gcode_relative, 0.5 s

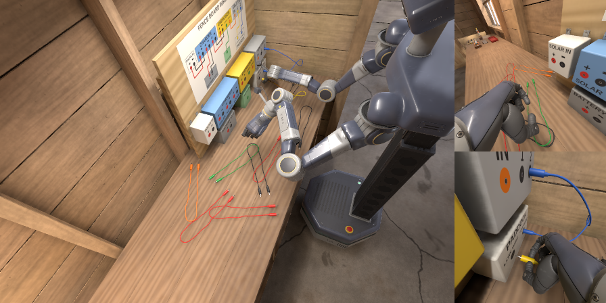R 683 -333 37, 50 -3 -87, -7 -100 0, 1, tips 19 36 106, 20 58 108, 7 45 62, -10 43 56, -22 41 51. L 555 200 180, 42 -12 -90, -29 -96 0, 11, tips 17 -29 106, 18 -66 108, 6 -44 74, -10 -40 66, -21 -39 60. Base. Camera 201 833 1047, 37 -46 -81, -88 -44 -16

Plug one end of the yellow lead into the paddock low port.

T1 G91 G1 X9.1 Y-0.5 Z2.6 A-0.1 B0.6 C-0.3 S0.0
T2 G91 G1 X0.0 Y0.0 Z0.0 A0.0 B0.0 C0.0 S11.2
